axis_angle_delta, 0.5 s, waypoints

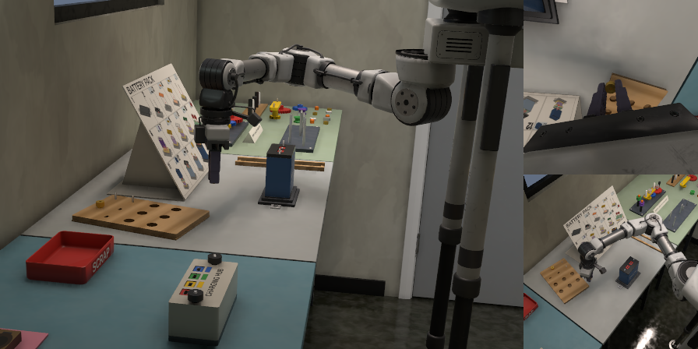R 681 137 93, 1 1 -100, -31 95 1, 17. Base. Camera 381 1662 548, 12 -95 -28, -99 -14 4

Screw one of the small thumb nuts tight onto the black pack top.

position: -9.1 -9.3 7.2; rotation: -0.02 0.01 1.00 24.3; gripper: 0.9
base: 0.0 0.0 0.0
